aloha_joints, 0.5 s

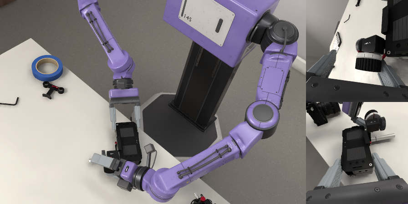R joints 77 41 75 113 12 31 54, 514 24 814, 53 66 -53, 78 -62 0, 70. L joints 76 29 81 50 1 -59 25, 675 83 830, 21 -89 -40, -35 31 -88, 94. Torso joints 677. Camera 1055 417 1840, -53 -30 -79, -65 75 14
[1.328, 0.507, 1.422, 0.881, 0.023, -1.033, 0.436, 1.00, 1.346, 0.714, 1.314, 1.969, 0.216, 0.543, 0.936, 0.74, 0.677]

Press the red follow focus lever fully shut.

[1.327, 0.533, 1.415, 0.935, 0.020, -1.006, 0.432, 1.00, 1.344, 0.713, 1.317, 1.970, 0.211, 0.547, 0.938, 0.63, 0.678]
